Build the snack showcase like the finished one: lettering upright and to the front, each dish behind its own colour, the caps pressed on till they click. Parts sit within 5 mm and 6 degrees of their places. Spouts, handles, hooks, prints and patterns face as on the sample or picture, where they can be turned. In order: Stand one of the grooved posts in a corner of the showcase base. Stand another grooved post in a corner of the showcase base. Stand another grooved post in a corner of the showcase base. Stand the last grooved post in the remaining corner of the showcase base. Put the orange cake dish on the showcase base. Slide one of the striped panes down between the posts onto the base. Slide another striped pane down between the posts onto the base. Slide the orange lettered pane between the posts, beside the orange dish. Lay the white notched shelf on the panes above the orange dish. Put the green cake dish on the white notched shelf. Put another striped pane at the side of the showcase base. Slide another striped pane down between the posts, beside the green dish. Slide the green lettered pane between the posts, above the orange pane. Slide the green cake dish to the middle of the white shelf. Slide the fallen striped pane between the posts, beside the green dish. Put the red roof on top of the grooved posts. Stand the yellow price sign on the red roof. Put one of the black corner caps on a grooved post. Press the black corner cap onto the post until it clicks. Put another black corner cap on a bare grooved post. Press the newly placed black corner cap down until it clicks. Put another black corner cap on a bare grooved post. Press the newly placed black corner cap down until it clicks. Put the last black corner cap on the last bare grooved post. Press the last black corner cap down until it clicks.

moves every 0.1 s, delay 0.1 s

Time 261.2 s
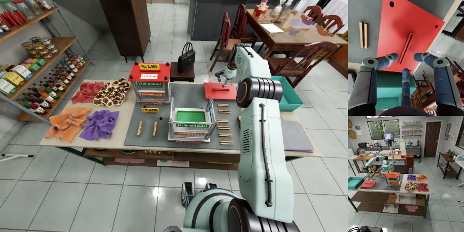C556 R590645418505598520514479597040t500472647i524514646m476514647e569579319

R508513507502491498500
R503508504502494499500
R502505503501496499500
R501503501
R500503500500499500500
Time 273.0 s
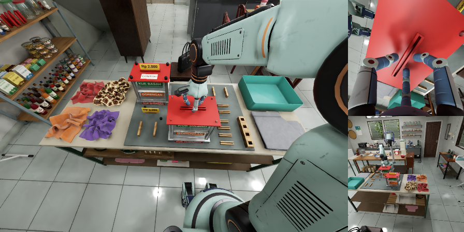C556 R521610336501600495505505600038t500473647i523514646m477514647e544512265

R492480504t500503500i498498500m502498500
R483481509t500511496i486492494m514492494
R470489516t500498501i502501501m498501501
R460499522501500501500i503502502m496502502
R455506524
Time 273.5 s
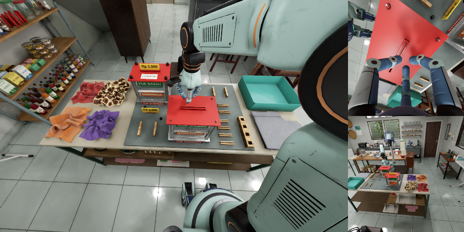C556 R507603344500600495505505600028t500477646i518511646m482510646e540515270

R453509524t500498501i504502502
R453510525501500500500
R454511525
R454512524
R454513524501500501500
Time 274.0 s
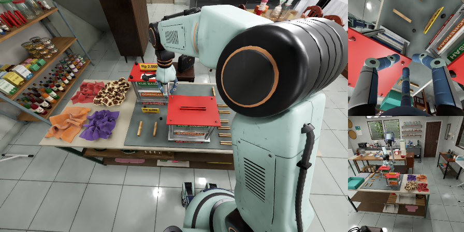C556 R484607357501600496506504600032t500476646i520512647m479512647e525528286

R456517524502500501500
R458522523
R463530520
R468538517502499501500
R475543513
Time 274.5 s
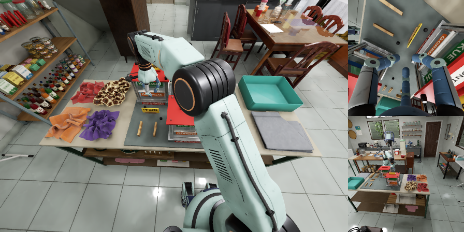C556 R461624369500600498505502600032t500476646i521512647m479512647e510549299

R482546510
R490548506501500500500
R495543503502500500500
R499535501
R500525500
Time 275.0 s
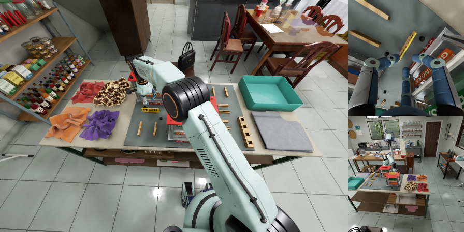C556 R457646371501600500505500600032t500476646i521512647m479512647e505562303

R500515500
R500511500
R501507500
R501504500
hold
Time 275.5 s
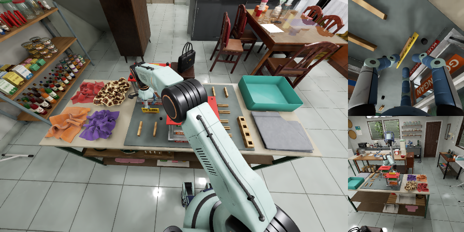C556 R457651371500600500505500600032t500476646i521512647m479512647e505564304

hold
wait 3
R499507501
R498515502
R499522501500499501500
R500524500
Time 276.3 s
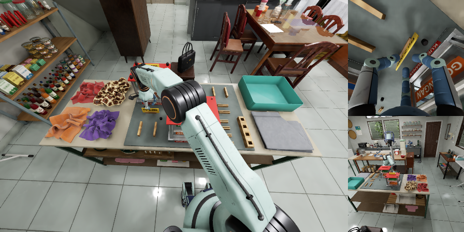C556 R456656372500600500504500600032t500476646i521512647m479512647e504567305

R500519500
R500514500
R500508500
hold
hold
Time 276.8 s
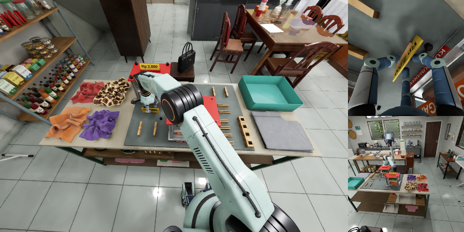C556 R456663372499600500504500600032t500476646i521512647m479512647e504570306

hold
Rt500504500i496497500m505497500
hold
Rt500504500i495497500m505497500
Rt500504501i495498500m505497500
Rt500504500i495498500m505497500
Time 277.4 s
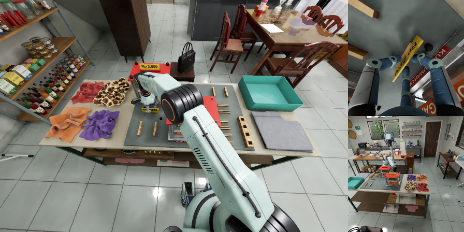C556 R456663372499600500504500600021t500481647i516509647m484509647e503570306

Rt500505500i495497500m505497500
Rt500506500i495497500m505497500
Rt500505500i495497500m505497500
Rt500505500i495497500m506497500
Rt500501500i495497500m504498500
